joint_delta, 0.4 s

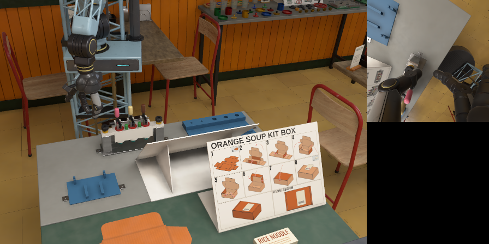R joints -38 20 -39 135 26 31 120, 497 30 974, 1 1 -100, -78 -63 -1, 26, tips 0 -26 176, 30 125 157, 0 23 178, -30 123 158. Torso joints 527. Base. Camera 1815 248 1786, -83 10 -55, 9 99 3

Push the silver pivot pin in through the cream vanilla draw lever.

R494494470442460565525513t500494500i500501500m500507499r500501499 B500500500
